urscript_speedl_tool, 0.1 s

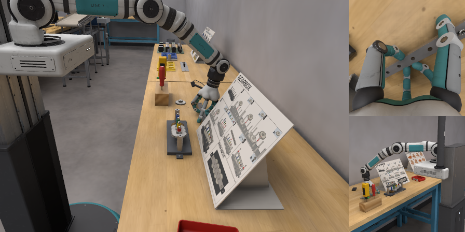R 155 509 1060, -23 97 -1, 97 23 4, 24, tips 0 -21 133, 90 -30 145, 12 16 132, -12 16 132, -90 -29 145. Base. Camera 1372, 2 44 90, 100 -3 0

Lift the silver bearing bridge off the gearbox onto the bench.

speedl(in_tool([-0.003, -0.003, 0.010, 0.00, 0.00, 0.00]), a=5)
rq_move(239)
set_thumb([0.000, -0.040, 0.020])
set_index([-0.012, -0.005, 0.002])
set_middle([0.000, 0.030, 0.010])
set_ring([0.000, 0.040, 0.010])
set_little([0.000, 0.000, 0.000])
set_base([0.000, 0.000, 0.00])
